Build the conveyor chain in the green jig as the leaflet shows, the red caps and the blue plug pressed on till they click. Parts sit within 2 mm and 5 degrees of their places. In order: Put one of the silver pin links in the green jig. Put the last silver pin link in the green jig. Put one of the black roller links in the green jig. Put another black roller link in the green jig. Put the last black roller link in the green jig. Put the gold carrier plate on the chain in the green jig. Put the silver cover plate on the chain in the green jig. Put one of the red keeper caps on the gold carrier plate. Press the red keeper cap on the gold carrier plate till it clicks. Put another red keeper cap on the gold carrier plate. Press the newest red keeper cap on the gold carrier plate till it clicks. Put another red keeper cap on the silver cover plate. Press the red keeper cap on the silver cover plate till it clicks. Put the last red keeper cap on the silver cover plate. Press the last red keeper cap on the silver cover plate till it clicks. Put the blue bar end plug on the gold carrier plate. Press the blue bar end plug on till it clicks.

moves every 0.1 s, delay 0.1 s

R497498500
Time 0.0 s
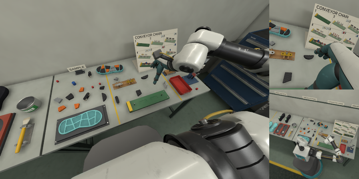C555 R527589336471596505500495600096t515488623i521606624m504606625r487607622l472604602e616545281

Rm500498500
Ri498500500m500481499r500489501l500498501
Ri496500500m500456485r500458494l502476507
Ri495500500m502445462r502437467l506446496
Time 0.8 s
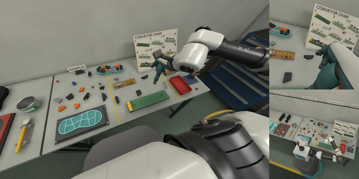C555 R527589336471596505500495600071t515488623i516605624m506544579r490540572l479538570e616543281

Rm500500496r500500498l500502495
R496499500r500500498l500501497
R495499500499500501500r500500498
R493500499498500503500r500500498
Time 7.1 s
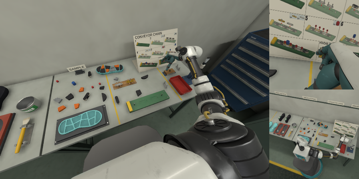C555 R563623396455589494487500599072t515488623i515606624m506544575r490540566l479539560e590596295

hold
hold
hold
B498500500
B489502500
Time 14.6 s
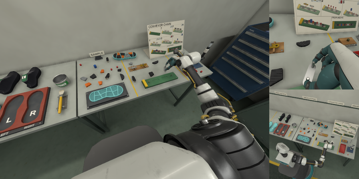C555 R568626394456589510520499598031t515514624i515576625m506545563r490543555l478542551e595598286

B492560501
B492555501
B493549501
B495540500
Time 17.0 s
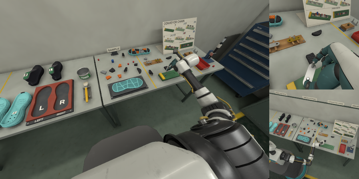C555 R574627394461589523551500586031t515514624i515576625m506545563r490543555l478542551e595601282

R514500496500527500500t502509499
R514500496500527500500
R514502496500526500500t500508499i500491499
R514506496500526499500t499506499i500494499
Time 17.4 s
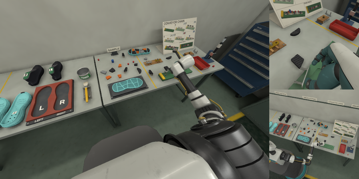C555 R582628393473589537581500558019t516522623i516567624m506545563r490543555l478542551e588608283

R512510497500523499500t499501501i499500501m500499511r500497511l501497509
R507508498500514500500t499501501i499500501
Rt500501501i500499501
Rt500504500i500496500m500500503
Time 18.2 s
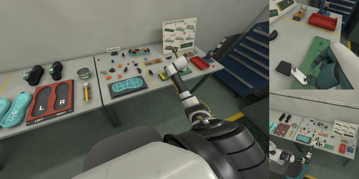C555 R587632392483589543593500536008t515529624i516561625m506543574r490540566l479539559e581612285

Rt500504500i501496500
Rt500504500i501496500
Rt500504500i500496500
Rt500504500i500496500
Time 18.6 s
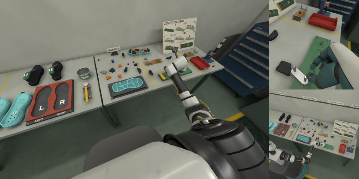C555 R587632392483589543593500536000t515534624i517556625m506543574r490540566l479539559e581612285

Rt499504500i500496500
R499498499500498500500t500491500i499509500
R499497500501493501500t500478500i499525500
R499495502502486501500t500467500i499532500
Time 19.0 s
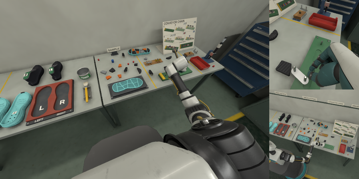C555 R586632392483589542593500538002t515533624i516557626m506543574r490540566l479539559e583611284

R500494504502479501500t500473500i500529500
R499493505502475502500i500517499
R499494505502474502500
R498494505502473502500
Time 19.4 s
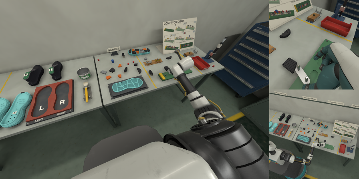C555 R586631394471588538581501559048t515503625i515589626m506543574r490540566l479539559e592605281

R498494505502473502500
R499493506502473503500
R499493506502473503500
R499493507502474503500
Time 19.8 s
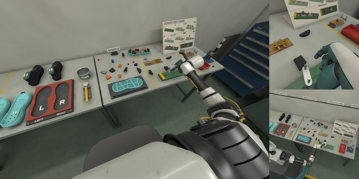C555 R585629396456586527554501584051t515501624i515592625m506543574r490540566l479539559e601595281

R498493507502474503500
R498494507502474503500
R497499506501474502500
R496506504501478502500
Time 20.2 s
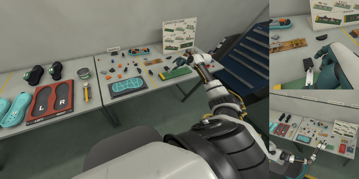C555 R584627399445583509516500599051t515501624i515592625m506543574r490540566l479539559e597590291

R495514502501486501500
R497517499501494500500
R499511498
hold
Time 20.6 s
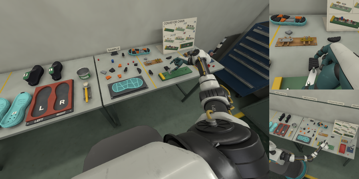C555 R583633399443582500499500600051t515501624i515592625m506543574r490540566l479539559e591591297

hold
hold
R499503498t500504500i500495500
R498509499t500505500i500494500
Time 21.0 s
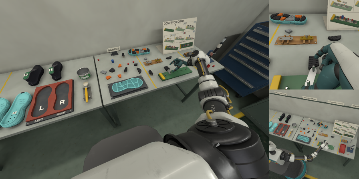C555 R583633400443582500499500600051t515501624i515592625m506543574r490540566l479539559e591591297

R499513499t500505500i500494500
R499511499t500505500i500494500
R500507498t500505500i500494500
R499503498500500500500i500495500
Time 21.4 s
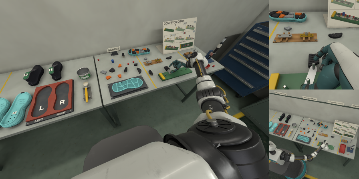C555 R583638400443582500499500600042t515507624i515584625m506543574r490540566l479539559e589592298

Rt500504500i500495500
Rt500504500i500495500
R499498498t500504500i500495500
Rt500504500i500495500
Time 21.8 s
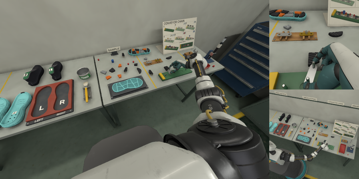C555 R583640400443582500499500600033t515512624i515577625m506543574r490540566l479539559e588593299

Rt500502500i500498500
Rt500506499i500495499m500500498r500500498l500501498
Rt500508499i500492499m500500497r500500497l501500497
R499490498m500500497l501501497
R499478498500501500500t500510499i501491499m500500497r500500497l501501497
R501472496500507500500m500500497r500500497
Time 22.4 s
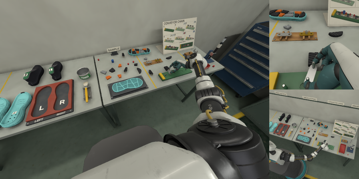C555 R583639400443582500499500600031t515514624i515576625m506544571r490540564l479539557e588593299

R503478492500517500500i501491499m500500497l500500498
R502487490500525500500m500500497r500500497l500500498
R500493490500527500500
R499495490500528501500m500500497r500501497l500501498
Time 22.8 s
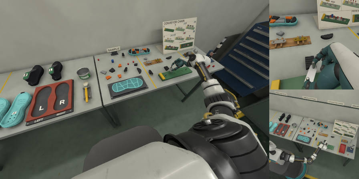C555 R584631398444582511519500598030t515514624i515576625m506544568r490540560l479540554e598592288

R500496491500528501500
R500496491501528501500m500500497r500501498l500501498
R500496491501529500500
R500497491500529500500
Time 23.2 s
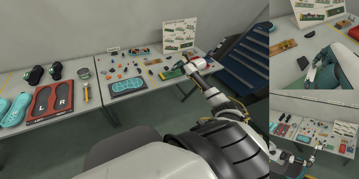C555 R585630395454582533558500581030t515514624i515576625m506544564r490541557l478541552e602596277

R501496492500529500500m500501499r500501499
R501497493501529501500
R501501493501529500500
R500507494500525500500
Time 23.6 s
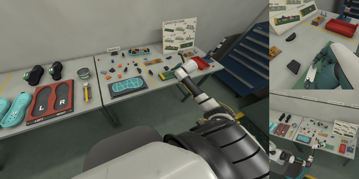C555 R586630393468582548582500557031t515514624i515576625m506544563r490542556l478541551e596603277

R499517496499516500500
R499520498500507500500
R500513498500502500500
hold
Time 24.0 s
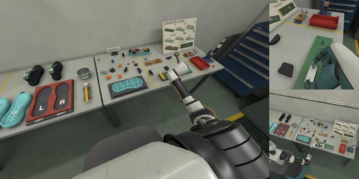C555 R587635392480582554594500535031t515514624i515576625m506545563r490542556l478541551e585613278

hold
R499498499
hold
hold
hold
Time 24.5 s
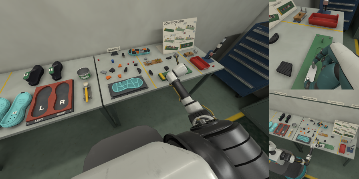C555 R587637392480582554594500535031t515514624i515576625m506545563r490542556l478541551e585613278

R499498500
hold
hold
hold
R499503498501500499500
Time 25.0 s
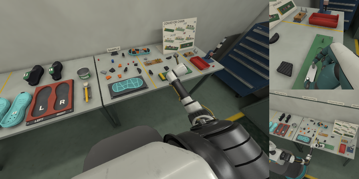C555 R587637392480582554594500535031t515514624i515576625m506545563r490542556l478541551e584613278

R498507498502500499500
R498509498
R499505499
R500503499
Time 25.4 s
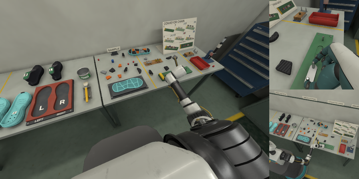C555 R587640392481581555594499535031t515514624i515576625m506545563r490542556l478541551e583614277

R500501499
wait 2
Rt500505500i500495500
Rt499500500i500499500
Rt500498500i500502500
Rt500496500i500504500
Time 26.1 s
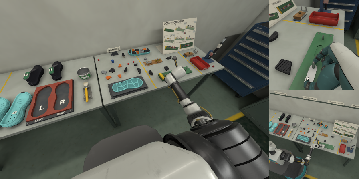C555 R587641392481581555594499535032t515513624i515576626m506545563r490542556l478541551e583615277

Rt500490500i500512500m500499503r500499502l500499501
Rt500488500i500515500m500499506r500499504l501497503
Rt500492500m500500506l501498505
Ri500505500m500500506r500499506
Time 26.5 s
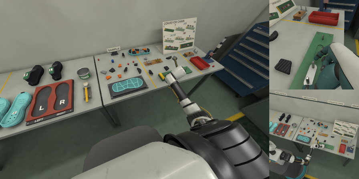C555 R587641392481581555594499535049t515502624i515590626m506543567r490541559l478539553e583615277

Rm500500506l500500502
Rr500499505l500500502
Rt500501500r500500502
Rr500500502l500500502
R498491499
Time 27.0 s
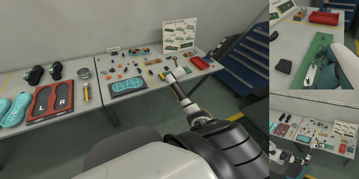C555 R587641392481581555594499535052t515501624i515593626m506544574r490540565l478539557e583615277

R497479499l501500502
R494464498501498500500
R489453495501495500500
R484447493501493501500
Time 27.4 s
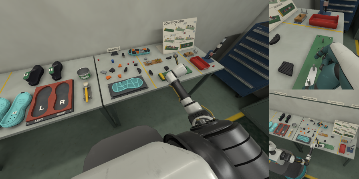C555 R586634392480581556593499535051t515502624i515592626m506544574r490540566l479539559e585613278

R482445493501492501500
R481445493502492501500
R482445493502492501500
R482445493501492501500
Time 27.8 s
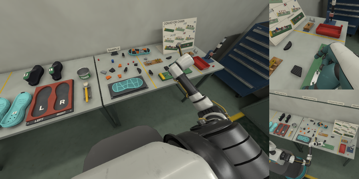C555 R578610389473579555589499546051t515502624i515592626m506544574r490540566l479539559e597601280

R482446494501493501500
R483452495501494501500
R486461496501494501500
R491474497
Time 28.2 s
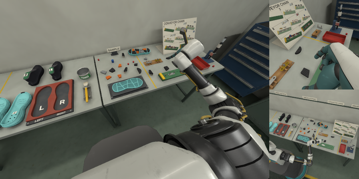C555 R572593387468578554585499553051t515502624i515592626m506544574r490540566l479539559e601592284

R495487498
hold
hold
hold
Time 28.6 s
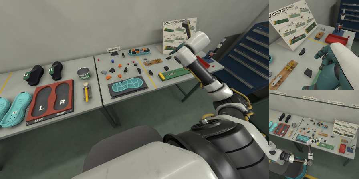C555 R570586386465578553583499556051t515502624i515592626m506544574r490540566l479539559e603588285

hold
hold
R498498500
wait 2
R498498500
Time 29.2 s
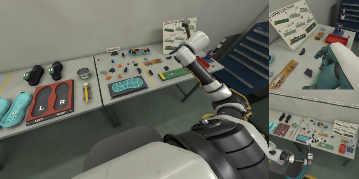C555 R570586386465578553583499556051t515502624i515592626m506544574r490540566l479539559e603589286

hold
hold
hold
B499499501
B499497501
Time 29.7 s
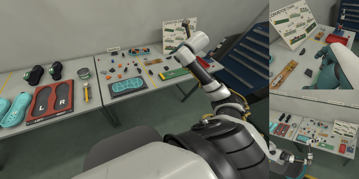C555 R570586386465578553583499556051t515502624i515592626m506544574r490540566l479539559e602589286

B498495502
B498493503
B497492504
B496490504
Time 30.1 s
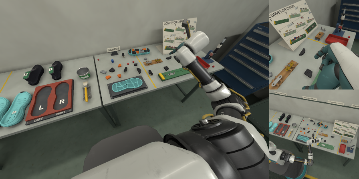C555 R570586386465578553583499556051t515502624i515592626m506544574r490540566l479539559e602589286

B495488505
B495487506
B495486506
B494484507
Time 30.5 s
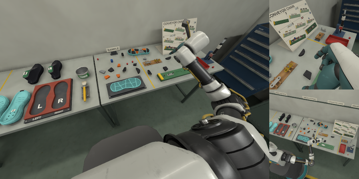C555 R570586386465578553583499556051t515502624i515592626m506544574r490540566l479539559e602589286

B493482508
B493480509
B493479509
B492478510
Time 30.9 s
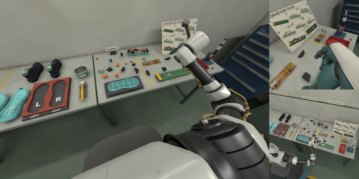C555 R570586386465578553583499556051t515502624i515592626m506544574r490540566l479539559e603589286

B491477510
B491475511
B490473511
B489472512
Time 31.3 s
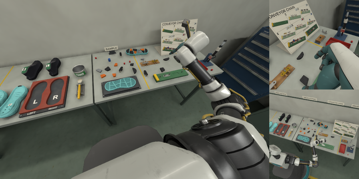C555 R570586386465578553583499556051t515502624i515592626m506544574r490540566l479539559e602589286

B489471513
B489469514
B489468514
B488467514
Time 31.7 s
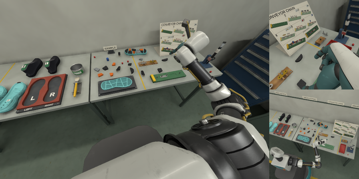C555 R570586386465578553583499556051t515502624i515592626m506544574r490540566l479539559e604589287

B487466515
B487465516
B487463516
B486463516
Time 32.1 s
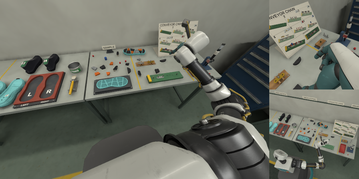C555 R570586386465578553583499556051t515502624i515592626m506544574r490540566l479539559e602589286

B486462517
B486461518
B485460518
B484458518
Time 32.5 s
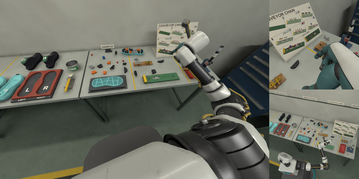C555 R570586386465578553583499556051t515502624i515592626m506544574r490540566l479539559e602589286

B485458518
B485457518
B484457519
B484455520
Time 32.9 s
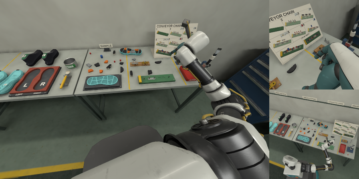C555 R570586386465578553583499556051t515502624i515592626m506544574r490540566l479539559e602589286

B484455520
B484455520
B483454520
B483454520
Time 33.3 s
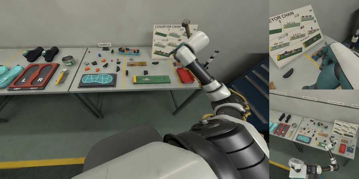C555 R570586386465578553583499556051t515502624i515592626m506544574r490540566l479539559e602589286

B483454520
B484454520
B484453520
B483452521
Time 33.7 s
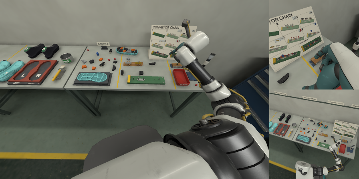C555 R570586386465578553583499556051t515502624i515592626m506544574r490540566l479539559e602589286

B483453521
B483453521
B483453520
B483453521
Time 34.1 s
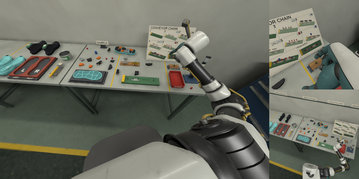C555 R570586386465578553583499556051t515502624i515592626m506544574r490540566l479539559e602589286

B483454521
B483454520
B483454520
B484454520
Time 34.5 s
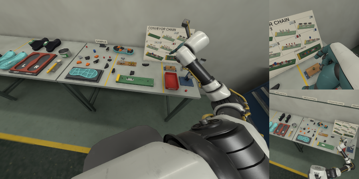C555 R570586386465578553583499556051t515502624i515592626m506544574r490540566l479539559e602589286

B484454520
B484455520
B483455520
B484456519
